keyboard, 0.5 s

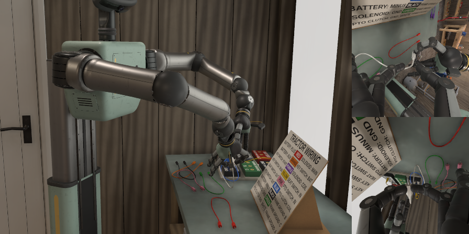R 225 459 1429, 26 77 58, -96 27 7, 5, tips 0 -15 129, 23 91 138, 0 8 131, -23 91 138. L 250 407 1497, -23 66 -71, -19 -75 -64, 21, tips 0 20 145, 23 -103 129, 0 -18 147, -23 -96 135. Base. Camera 606, 0 19 98, 100 -1 0

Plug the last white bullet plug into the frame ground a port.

R> x5 L> a23 f15 s18 k2 e2 l2 x1
